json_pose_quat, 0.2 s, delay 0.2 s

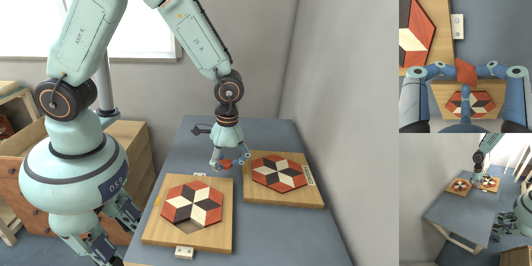R 411 92 53, 0 1 -100, 34 94 1, 40, tips 0 -27 132, 25 14 133, -24 14 132. Base. Camera 522 -455 509, -28 80 -53, 95 32 -2
{"arm": {"position": [0.411, 0.092, 0.053], "rotation": [0.000, 0.172, 0.985, 0.003], "gripper": 0.040, "thumb": [0.000, -0.027, 0.132], "index": [0.025, 0.014, 0.133], "middle": [-0.024, 0.014, 0.132]}, "base": [0.000, 0.000, 0.000]}

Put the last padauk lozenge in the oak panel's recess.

{"arm": {"position": [0.394, -0.008, 0.052], "rotation": [0.000, 0.272, 0.962, -0.002], "gripper": 0.024, "thumb": [0.000, -0.026, 0.132], "index": [0.021, 0.011, 0.130], "middle": [-0.021, 0.014, 0.131]}, "base": [0.000, 0.000, -0.001]}
